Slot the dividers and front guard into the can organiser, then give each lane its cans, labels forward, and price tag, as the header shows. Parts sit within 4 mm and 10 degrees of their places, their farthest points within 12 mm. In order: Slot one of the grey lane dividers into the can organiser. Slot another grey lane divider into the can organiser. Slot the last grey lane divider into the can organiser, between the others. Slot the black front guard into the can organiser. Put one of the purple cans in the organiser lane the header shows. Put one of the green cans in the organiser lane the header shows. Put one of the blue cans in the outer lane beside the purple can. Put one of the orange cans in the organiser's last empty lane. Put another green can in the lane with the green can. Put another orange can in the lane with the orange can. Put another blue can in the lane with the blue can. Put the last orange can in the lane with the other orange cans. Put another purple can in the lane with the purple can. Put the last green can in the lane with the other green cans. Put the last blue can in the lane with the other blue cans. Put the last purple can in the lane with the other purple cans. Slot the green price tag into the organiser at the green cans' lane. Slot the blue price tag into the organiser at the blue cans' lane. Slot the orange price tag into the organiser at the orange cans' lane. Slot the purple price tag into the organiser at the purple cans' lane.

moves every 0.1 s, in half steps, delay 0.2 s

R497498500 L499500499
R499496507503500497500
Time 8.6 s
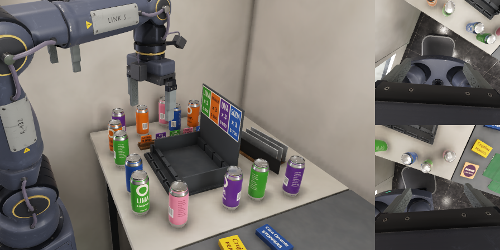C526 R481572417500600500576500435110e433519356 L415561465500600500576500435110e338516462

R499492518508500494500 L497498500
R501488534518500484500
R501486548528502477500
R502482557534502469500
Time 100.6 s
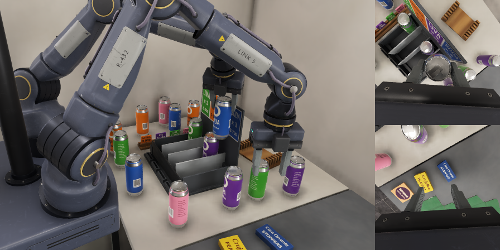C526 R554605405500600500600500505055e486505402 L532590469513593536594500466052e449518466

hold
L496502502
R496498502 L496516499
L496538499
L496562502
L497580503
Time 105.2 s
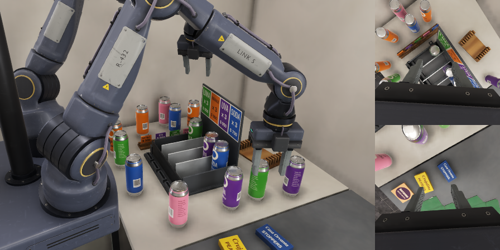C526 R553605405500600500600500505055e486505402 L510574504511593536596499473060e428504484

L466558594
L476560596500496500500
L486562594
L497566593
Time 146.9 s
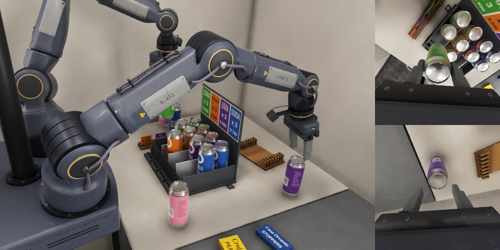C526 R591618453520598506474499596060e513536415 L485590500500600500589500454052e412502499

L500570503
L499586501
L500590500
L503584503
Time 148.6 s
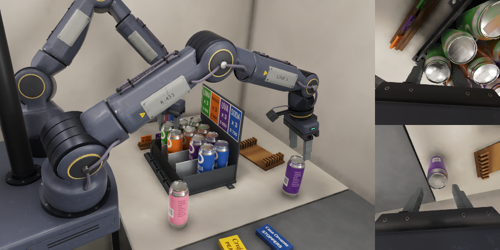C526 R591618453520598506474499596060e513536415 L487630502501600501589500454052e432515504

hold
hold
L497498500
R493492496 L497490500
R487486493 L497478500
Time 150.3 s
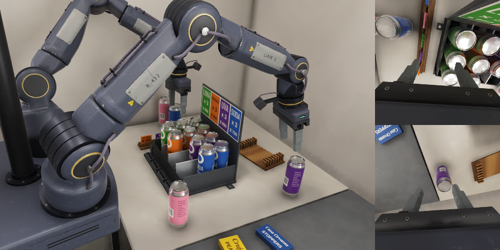C526 R579606444520598506474499596060e502519407 L495614521500600500547500412073e426517514

L493506565501564499500
L489508567501562501500
L486510570501560501500
L484512570500556500500e488536539
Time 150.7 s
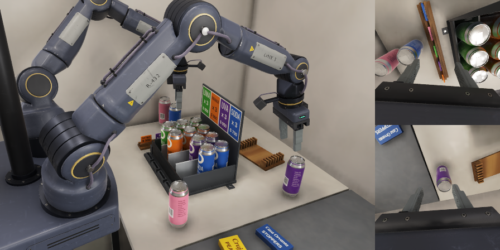C526 R579606444520598506474499596060e502519407 L495615534501600500503500400073e425522521

L484512564501548499500e488534536
L486510550501532499500
L491504527500518500500
L495500511
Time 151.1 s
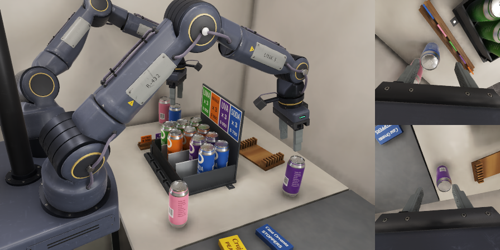C526 R579606444520598506474499596060e502519407 L492618549500600500465500406073e422529528

hold
hold
hold
L500512497501502499500
L500526497
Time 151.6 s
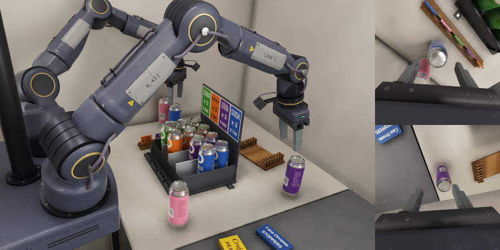C526 R579606444520598506474499596060e502519407 L491619553500600500457500410073e422531530

L499548499500502500500
L499558499
L499554499
L497536497
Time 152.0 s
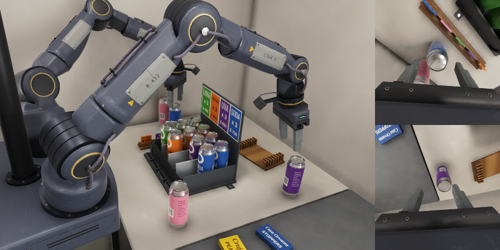C526 R579606444520598506474499596060e502519407 L492624552500600500456500410073e423533531

L497518497
hold
hold
hold
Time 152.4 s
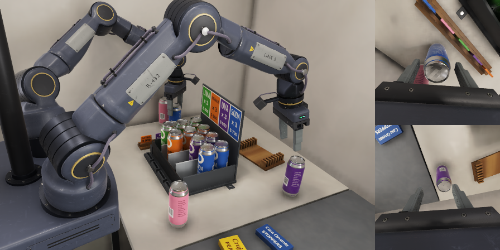C526 R579606445520598506474499596060e502519407 L491632552500600500456500410073e425536532

L499498499500500500474
hold
hold
hold
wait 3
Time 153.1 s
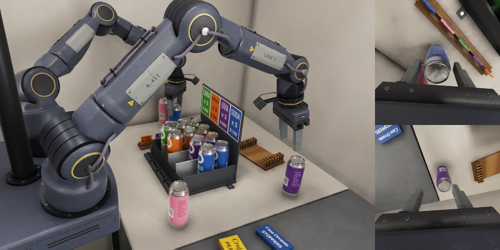C526 R579606444520598506474499596060e502519407 L492632552500600500456500410059e425536532

hold
L499490499501500499494
L499476499
L499448499500494500500
L500420494500486500500
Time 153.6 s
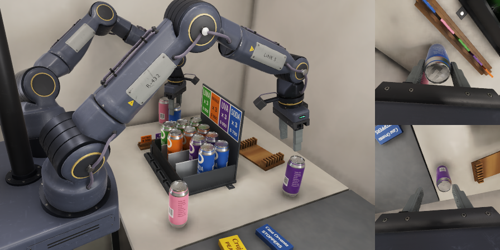C526 R579606445520598506474499596060e502519407 L491632552500600500456501410052e425536532

L501396487500476500500
L499390477500470500500
L500388465500466500500
L501396449500462500500
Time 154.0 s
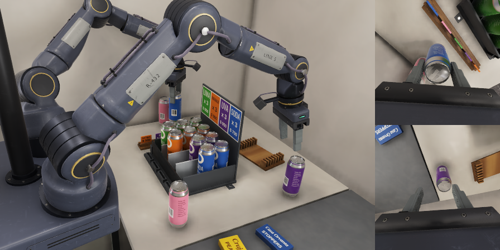C526 R579606445520598506474499596060e502519407 L492616551500600500467500406052e422529529

L504412432500460500500
L505430419500458500500
L506450406500456500500
L507464394500452500500e499470463
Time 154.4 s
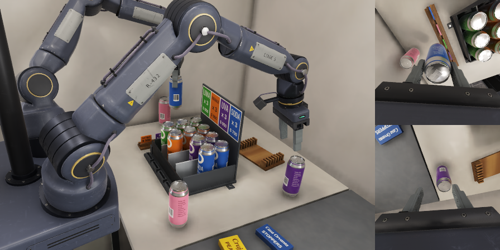C526 R579606444520598506474499596060e502519407 L492596540500600501494501400052e419518520

L507474388500452500500
L507480388499452499500
R497498500 L508482384499450499500
L511486386500450500500
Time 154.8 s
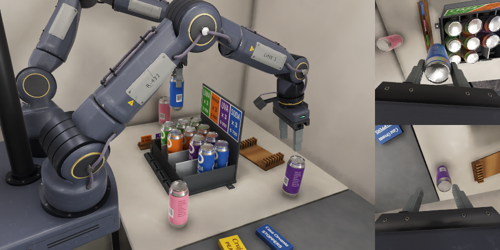C526 R579606444520598506474499597060e502519407 L494590519500600501526501404052e418511512

L516486386500450500500
L521484390500452500500
L524480388499454499500
L524480390499458499500
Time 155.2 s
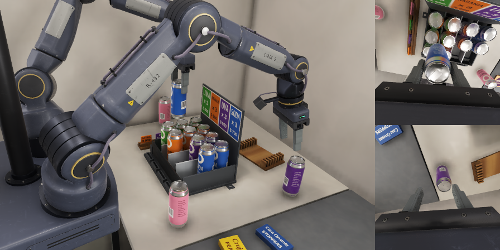C526 R579605445520598506474499597060e502519407 L497587495500600501558501419052e420507503

L524482390499460499500
L524486390500462500500
L521496396500468500500
L517514412500474500500
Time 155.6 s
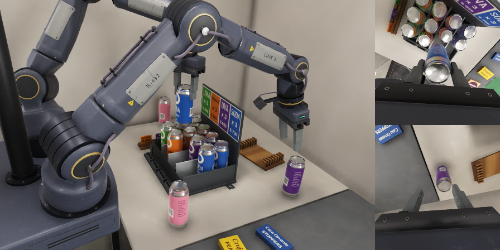C526 R579605444520598506474499597060e502519407 L502584473500600501579500439052e427506493

L512528440499482499500
L505534472499490499500
L498526493
hold
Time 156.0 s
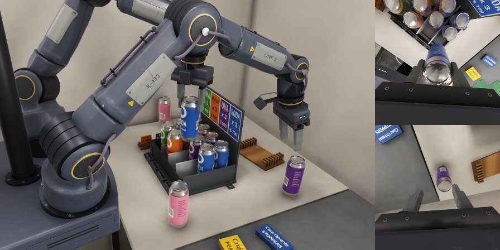C526 R579606444520598506474499596060e502519407 L506587457500600501588500453052e434507483

L497500500
hold
hold
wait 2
L497496503
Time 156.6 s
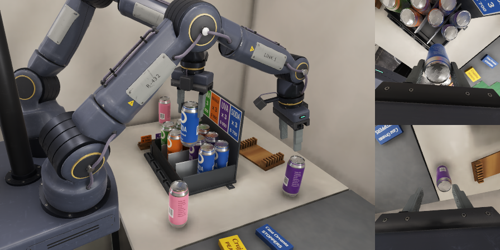C526 R579606444520598506474499596060e502519407 L506590456500600500589500454052e435508483

hold
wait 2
L496510502
L497528503501498499500e512510508
L497552503
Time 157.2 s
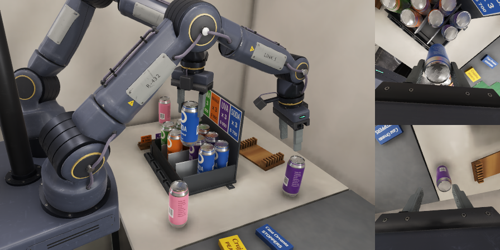C526 R579606444520598506474499596060e502519407 L506590457500600500589500454052e435508483

R497498500 L499570501
L500586503
L503590503
L503584503
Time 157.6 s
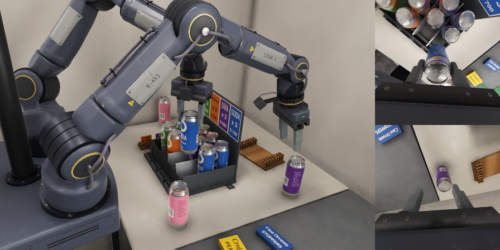C526 R579606444520598506474499596060e502519407 L506600457501600501589500454052e438511484

L504572504
L504560504
L503552503
L499544501
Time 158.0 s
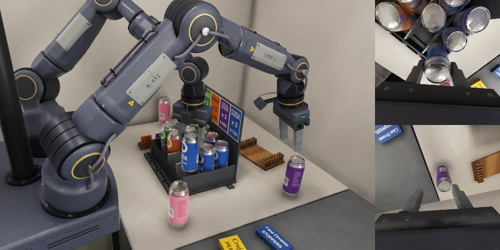C526 R579606444520598506474499596060e502519407 L507618458501600501589500454052e446517483

L496534502
L497524500
L499514501
L499508501
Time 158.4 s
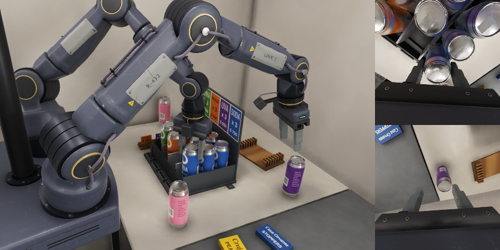C526 R579606444520598506474499596060e502519407 L508628458501600501589500454052e450521482

hold
L497500500500500500500
hold
R497498500500500500513 L497502500500500500521
